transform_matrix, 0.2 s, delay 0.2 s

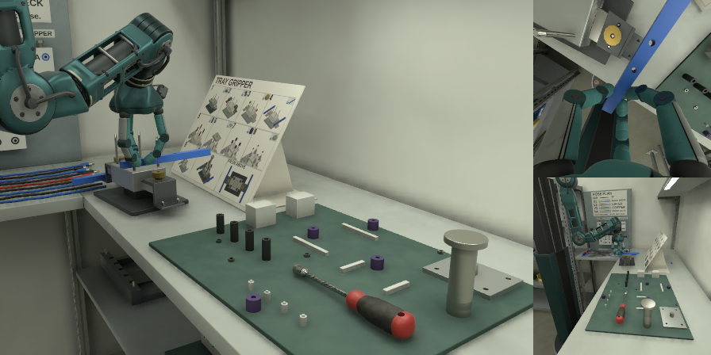R 335 157 135, 2 2 -100, 10 -99 -1, 16, tips 0 -22 154, 12 7 150, -12 7 150. Base. Camera -9 -811 361, 53 81 -26, 83 -55 0
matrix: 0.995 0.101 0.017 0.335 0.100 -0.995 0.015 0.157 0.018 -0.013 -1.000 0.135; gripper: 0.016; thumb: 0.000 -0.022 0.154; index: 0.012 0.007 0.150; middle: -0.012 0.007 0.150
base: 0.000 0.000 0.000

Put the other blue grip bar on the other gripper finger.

matrix: 0.995 0.099 0.002 0.335 0.099 -0.995 0.003 0.157 0.002 -0.003 -1.000 0.077; gripper: 0.001; thumb: 0.000 -0.004 0.146; index: 0.000 0.000 0.143; middle: 0.001 -0.001 0.143
